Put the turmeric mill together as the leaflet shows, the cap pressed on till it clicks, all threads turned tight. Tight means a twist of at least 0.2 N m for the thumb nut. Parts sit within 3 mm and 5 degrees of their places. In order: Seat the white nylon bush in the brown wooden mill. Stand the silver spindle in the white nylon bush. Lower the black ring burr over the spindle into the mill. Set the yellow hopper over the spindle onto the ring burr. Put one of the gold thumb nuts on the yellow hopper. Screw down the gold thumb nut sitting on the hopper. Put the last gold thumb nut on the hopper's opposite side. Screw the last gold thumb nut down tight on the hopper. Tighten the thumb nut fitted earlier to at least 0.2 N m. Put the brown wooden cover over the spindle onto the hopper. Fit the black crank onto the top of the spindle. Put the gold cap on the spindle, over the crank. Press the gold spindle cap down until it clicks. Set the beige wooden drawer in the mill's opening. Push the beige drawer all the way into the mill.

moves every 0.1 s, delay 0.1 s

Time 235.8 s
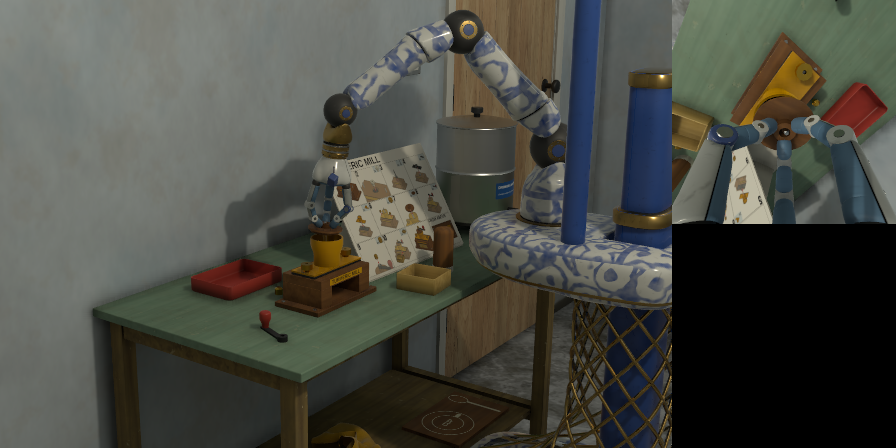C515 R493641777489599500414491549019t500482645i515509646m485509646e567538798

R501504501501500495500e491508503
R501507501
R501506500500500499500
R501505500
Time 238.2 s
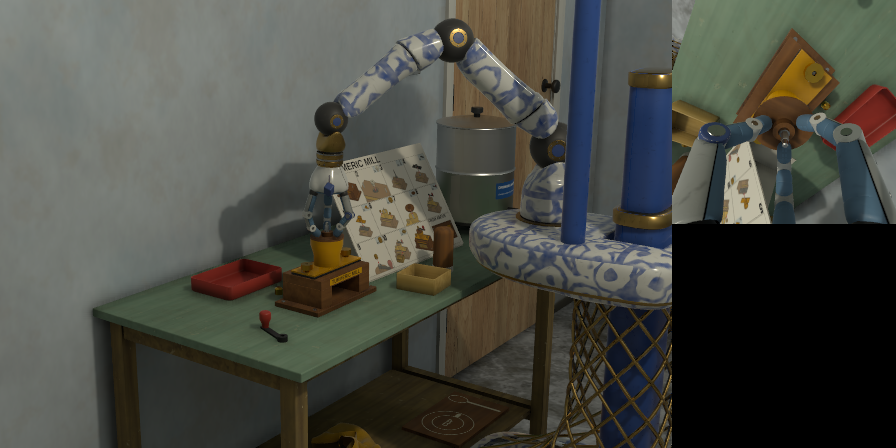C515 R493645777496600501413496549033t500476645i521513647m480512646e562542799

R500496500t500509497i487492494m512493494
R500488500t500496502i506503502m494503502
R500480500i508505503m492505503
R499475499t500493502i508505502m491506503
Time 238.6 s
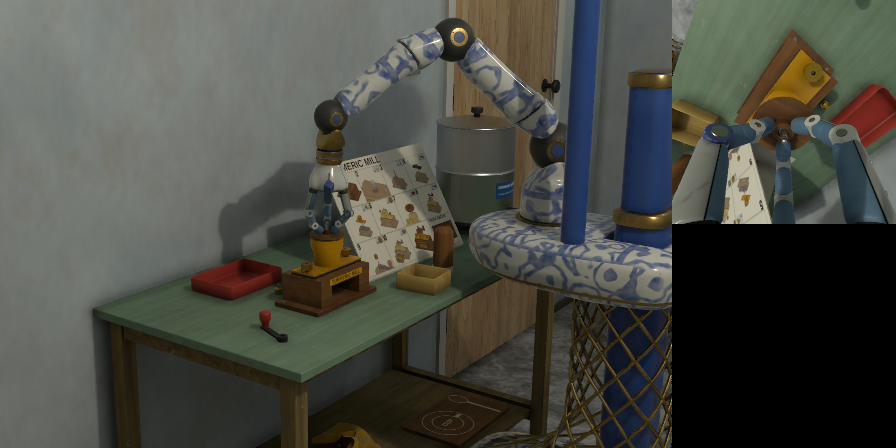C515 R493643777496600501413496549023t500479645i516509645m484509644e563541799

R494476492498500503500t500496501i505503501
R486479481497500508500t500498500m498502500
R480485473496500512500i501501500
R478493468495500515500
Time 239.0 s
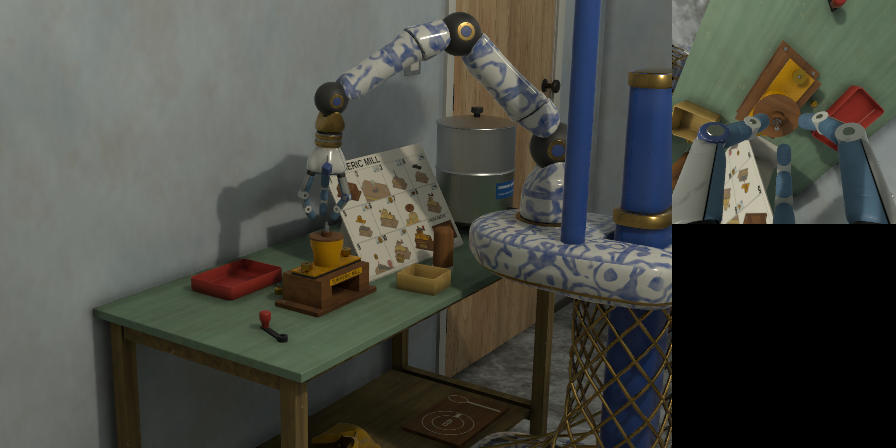C515 R490633773491600499413493549040t500472647i524514647m476514647e566538798

R477503464494500515500
R476512462495500512500
R476520462496500509500
R478526463496499505500
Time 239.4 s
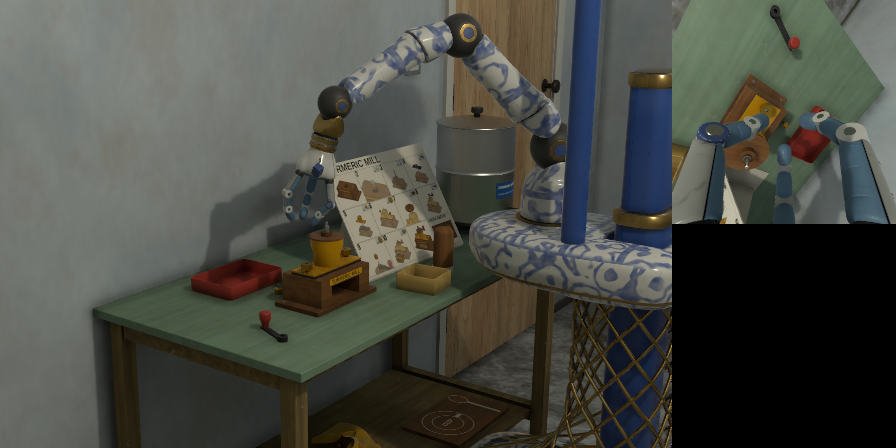C515 R479633758472596492416479551041t500472647i525514647m476514647e565540792

R480531464496499501500
R480534466496499497500
R481535467495499495500
R481535468494499493500
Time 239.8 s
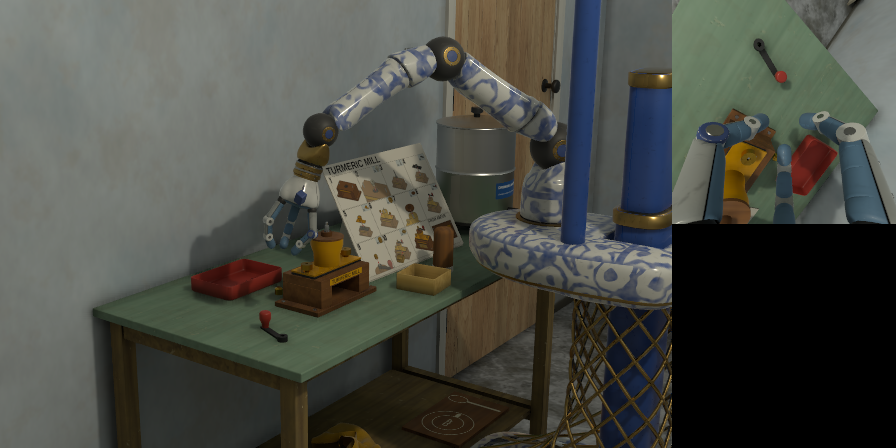C515 R470646742471595486416481551041t500472647i525514647m476514647e554554784

R483534472494499494500
R486534480495499497500
R492528488496499499500
R497519495
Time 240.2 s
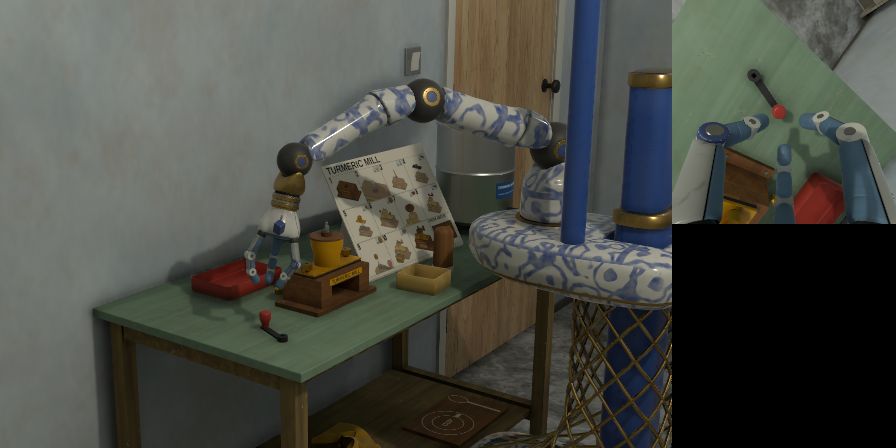C515 R462661730479595479414493551041t500472647i525514647m476514647e544575779

R499510499
R500505500
hold
hold
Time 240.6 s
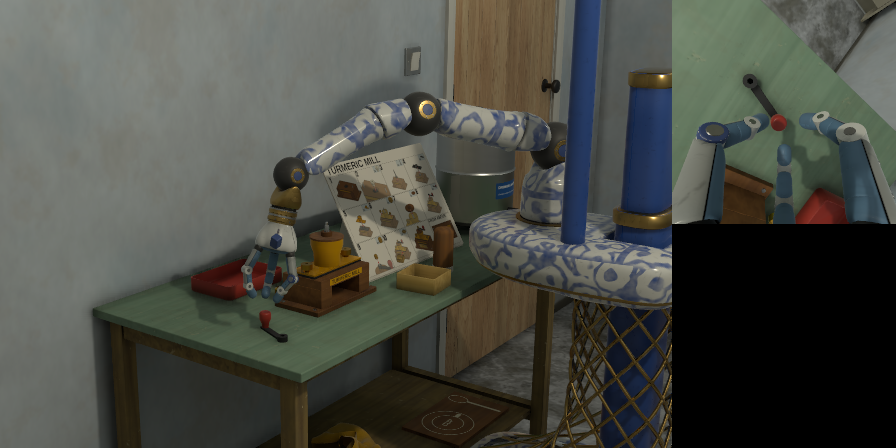C515 R461666729479595477414494551041t500472647i525514647m476514647e543580778

hold
hold
R500506501
R500513502500501499500
R500521502
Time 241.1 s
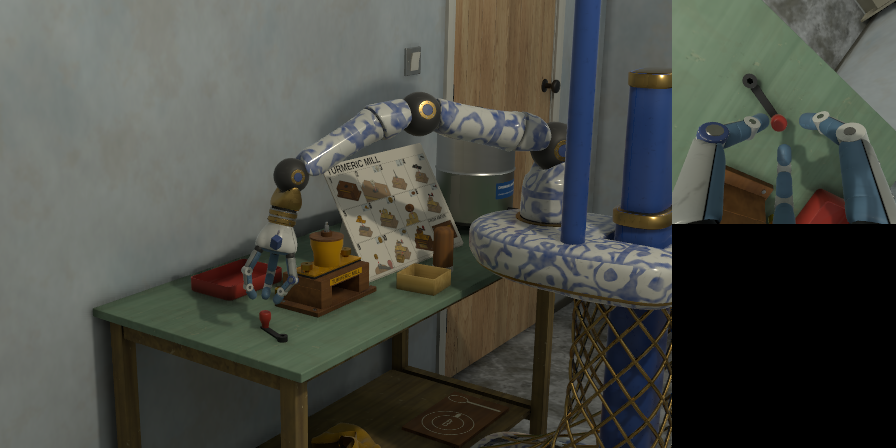C515 R462667729479595477414494551041t500472647i525514647m476514647e543580778

R500524501
R500520501
R500512500
hold
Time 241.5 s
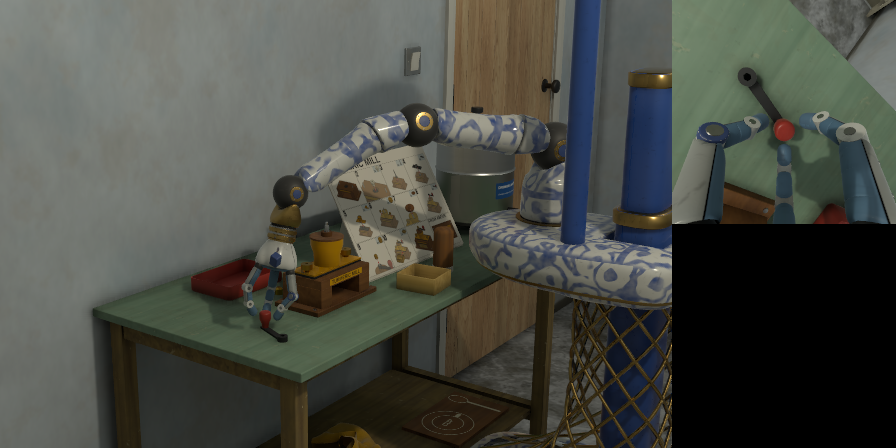C515 R462677730480595477414495552041t500472647i525514647m476514647e542587777

R500501500
Rt500503500i497498500m502498500
Rt500505500i495497500m504497500
Rt500505500i495497500m504497500
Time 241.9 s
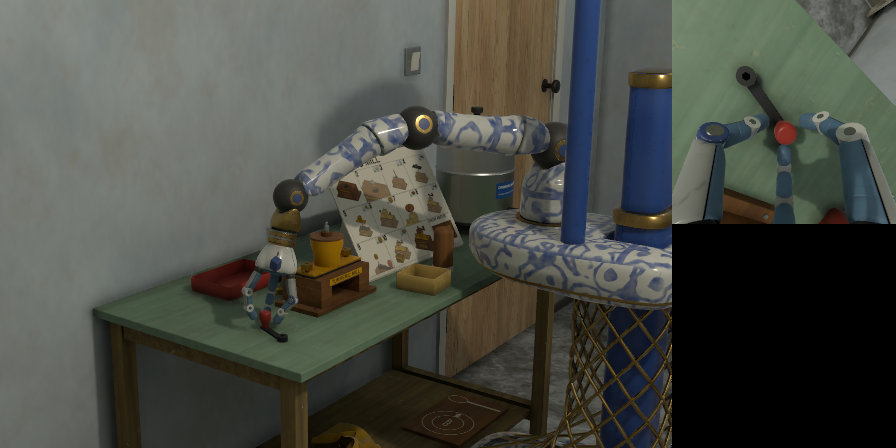C515 R461678729480595477414494551040t500473647i524514647m476514647e542588777

Rt500505500i495497500m505497500
Rt500505500i495497500m505497500
Rt500505500i495497500m505497500
Rt500505500i494497499m505497500
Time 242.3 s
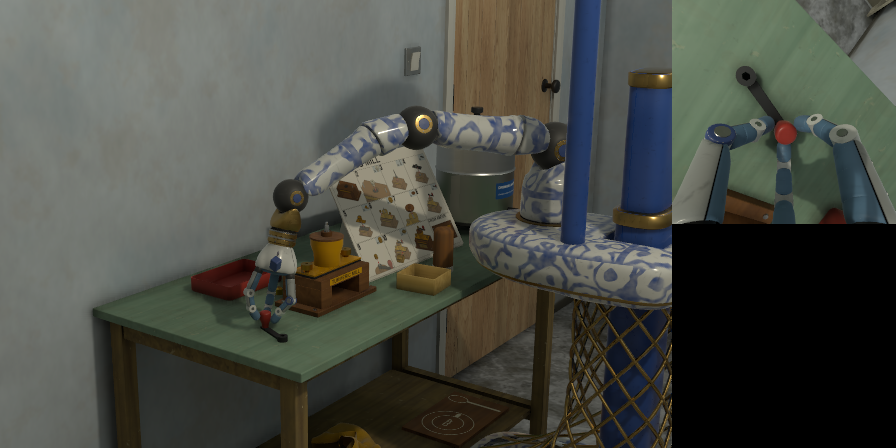C515 R461678729480595477414494551026t500479647i518511647m482511647e542587777

Rt500501500i498499499m501499500
Rt500510495i486492492m513492492
Rt500519489i475485483m525486483
Rt500526484i468481475m532482475
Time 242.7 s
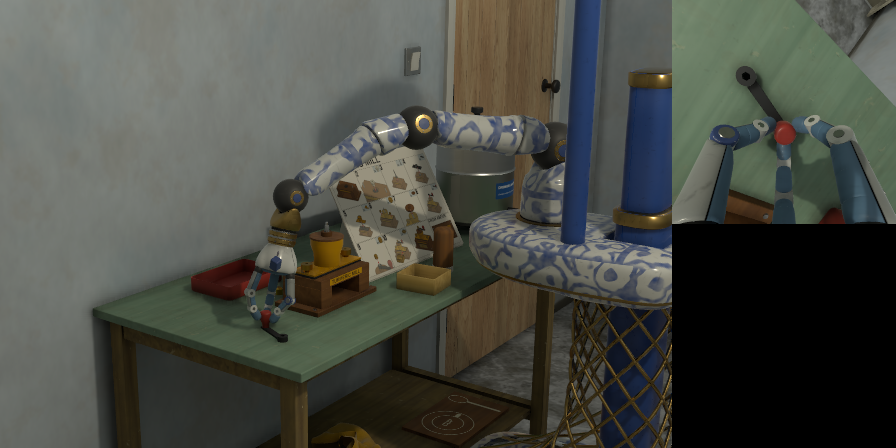C515 R461678729480595477414494551021t500482647i516509647m484509647e542587777

Rt500525485i469482477m530483477
Rm530482477
Ri470482477
hold
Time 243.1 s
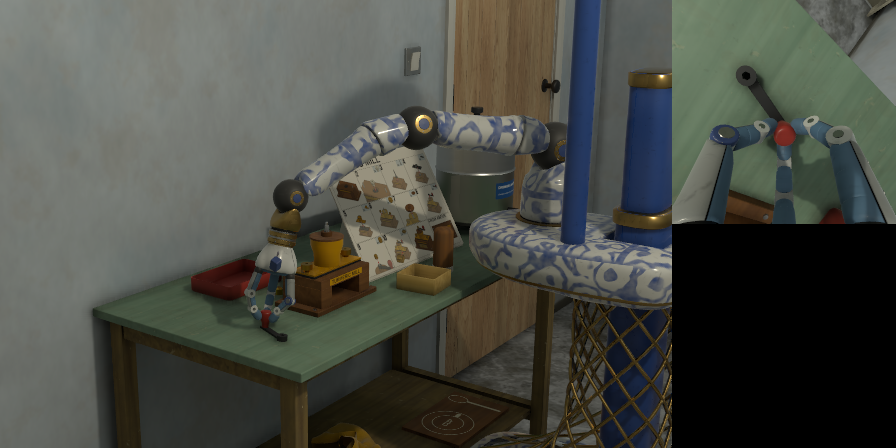C515 R461678729480595477414494551018t500483646i514509646m485509646e542588777

R500498500
R500491500
R502483502500502500500
R507473509501506501500
R513465516501510502500
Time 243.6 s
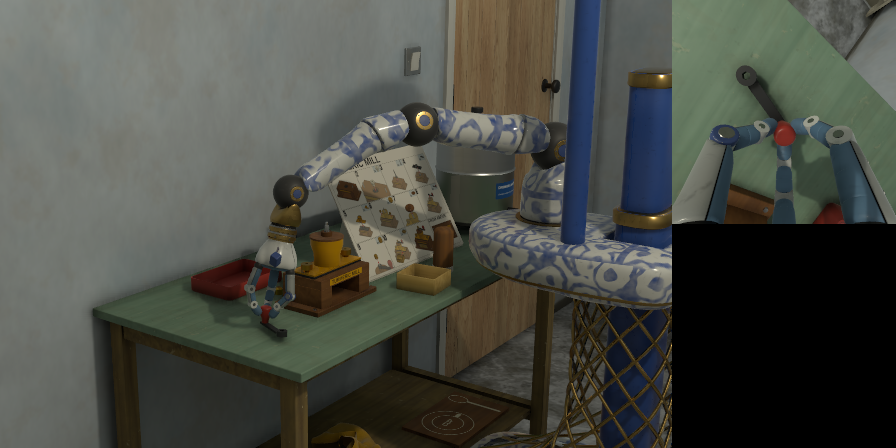C515 R462674730480595477415494552018t500483646i514509646m485509646e542584778

R518462522501513503500e519444512
R521463526501516504500
R521466528500517504500
R520468526498518503500
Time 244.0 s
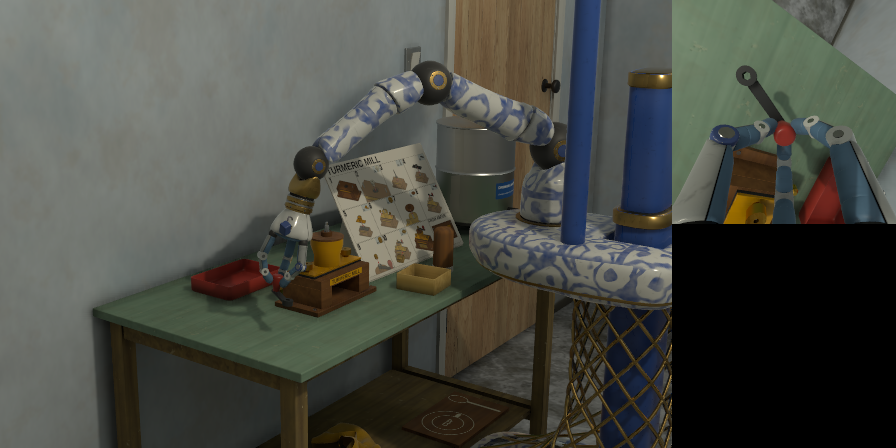C515 R469659739471594483427489567018t500483646i514509646m485509646e550561782

R518470525496518501500
R518471525496517499500
R518471525496517498500
R517471524495517497500
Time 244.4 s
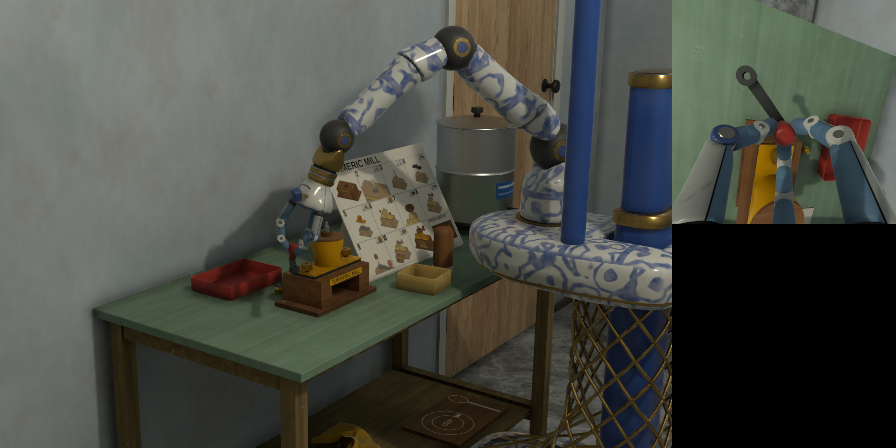C515 R477646750464592487448491585018t500483646i514509646m485509646e563544785

R517472524495517497500
R517473525496518497500
R519474526497518496500i471481478
R520475527498518496500
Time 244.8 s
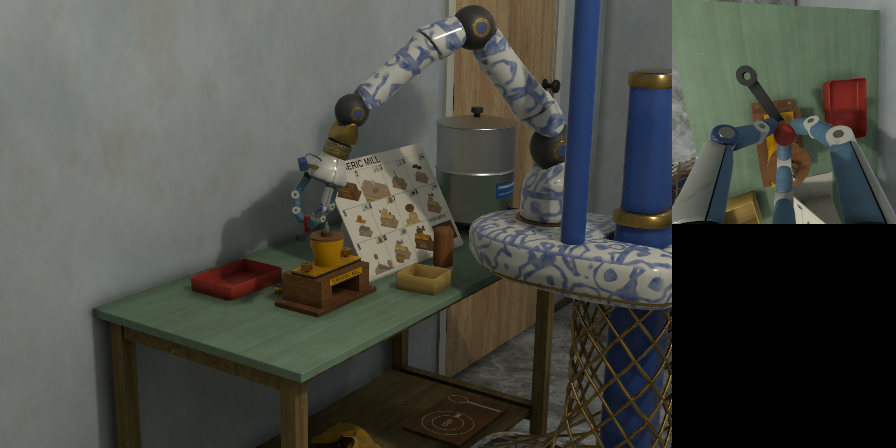C515 R485634761464593490471499596018t500483646i514509646m485509646e574533788

R522478530500517496500
R525483531502517495500
R527490533503517496500
R528498535504516497500
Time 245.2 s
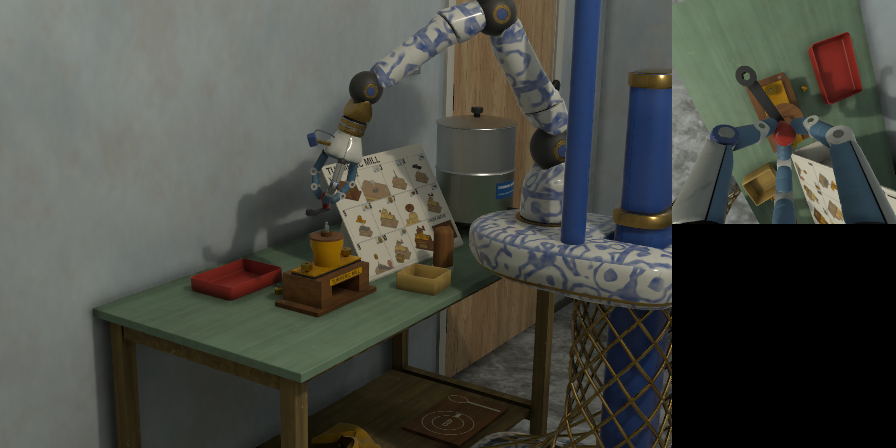C515 R495624774468595498497501600018t500483646i515509646m485509646e585526790

R525507530504513498500
R519514523503510499500
R510515513502506499500
R504512504
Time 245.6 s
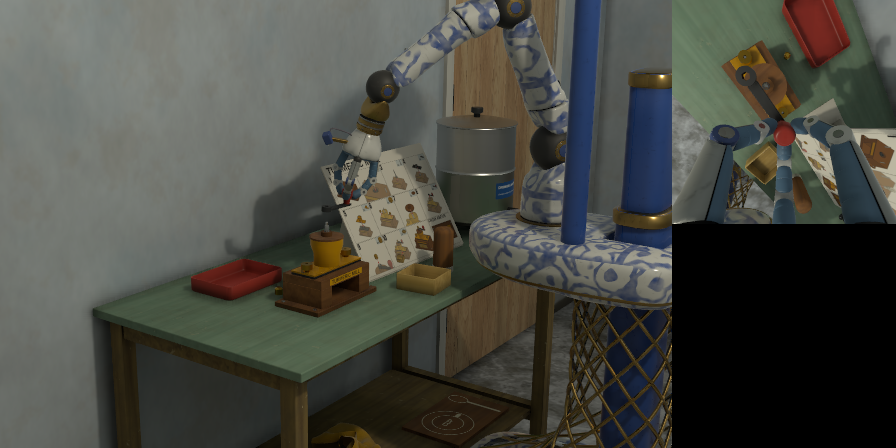C515 R506627787471595509518496598018t500483646i515509646m485509646e592523791

R500507501
R500503500i471482478m529481477
R500500500
hold
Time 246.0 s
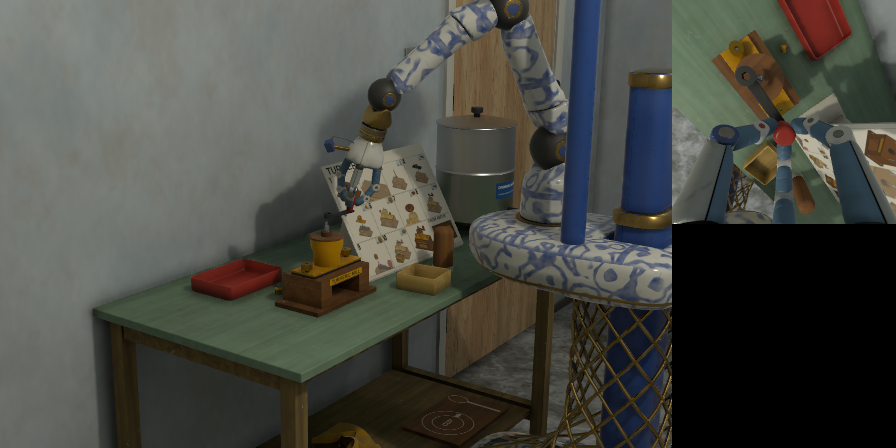C515 R507630788472595510519495598018t500483646i515509646m485509646e590524791

hold
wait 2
R498499502501499498500
R495498504503497496500
R492498505505495493500
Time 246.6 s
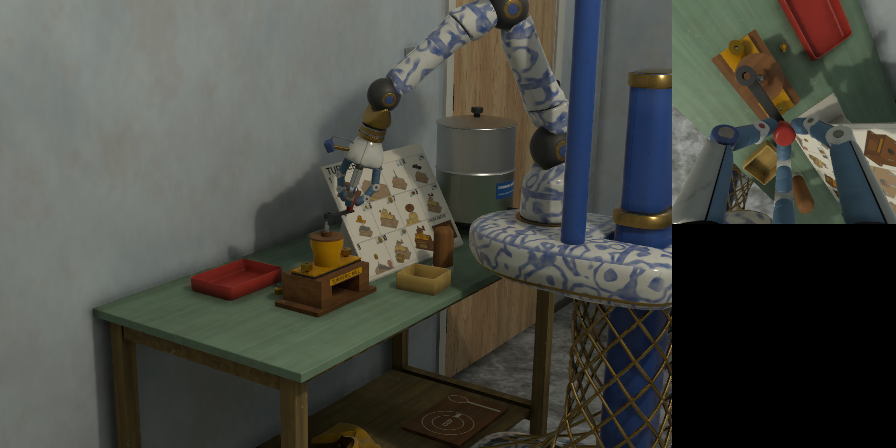C515 R507630788473596511519494598018t500483646i515509646m485509646e590524791

R491497506506494491500
R493498505505495492500
R495499504503496494500
R497502502
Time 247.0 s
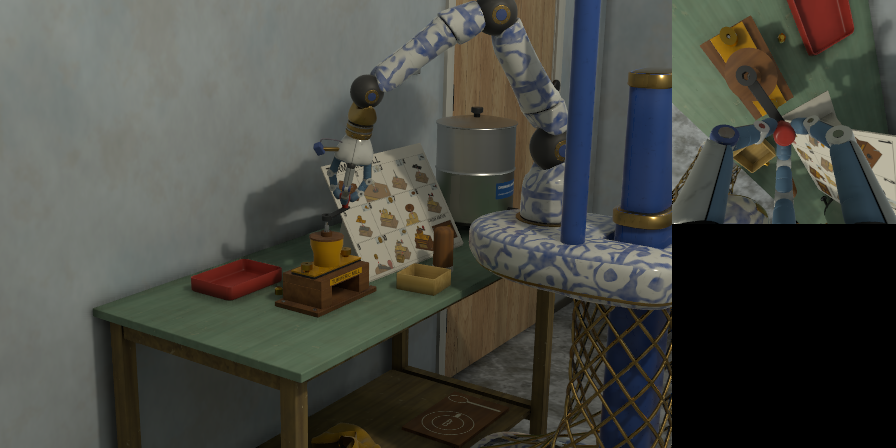C515 R503629791483597516510485598018t500483646i515509646m485509646e583527790

R499506501
R500506500
R500504499
R500503499
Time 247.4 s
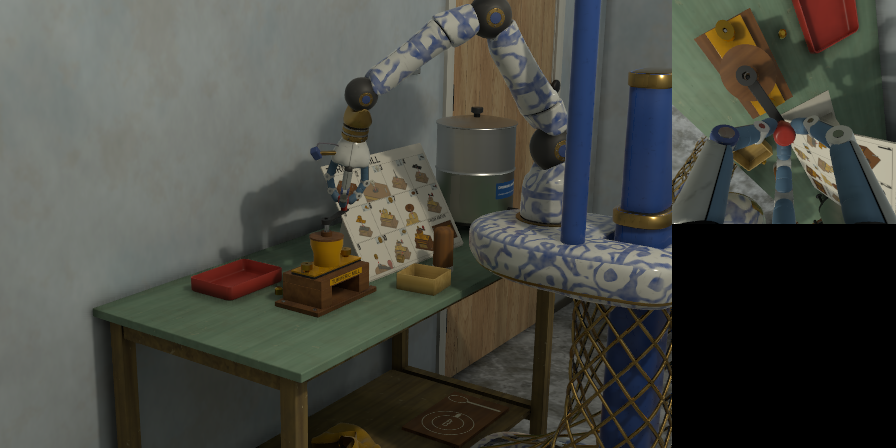C515 R503631791485597517508484598018t500483646i515509646m485509646e581528790

R500503500
R500502502
R501500503
R502500503
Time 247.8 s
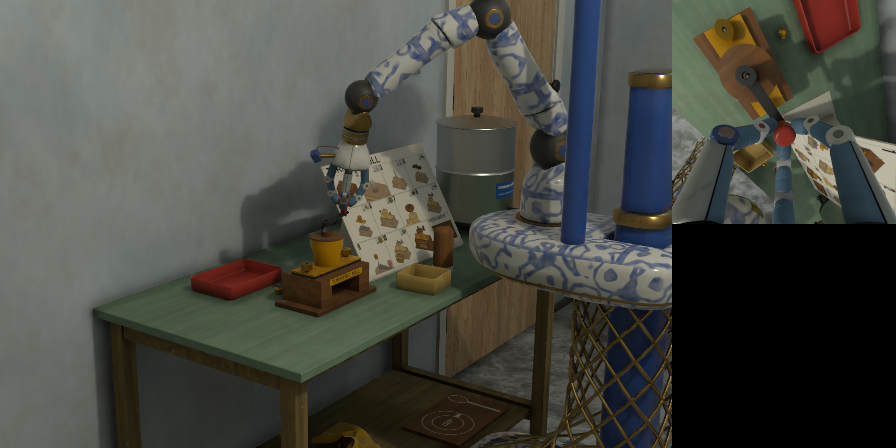C515 R503633792485597517508484598018t500483646i515509646m485509646e581529790

R502501502
R502504502497500502500
R502508503494500504500
R501508503495500504500
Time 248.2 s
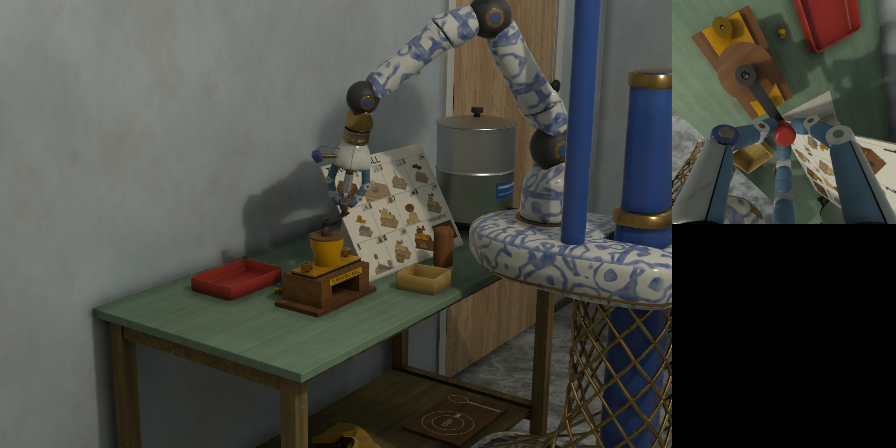C515 R503634792484598515508486599018t500483646i514509646m485509646e581528790

R501508501496500502500
R500507500i472481479m529480476
R500504500501500499500
R499502499
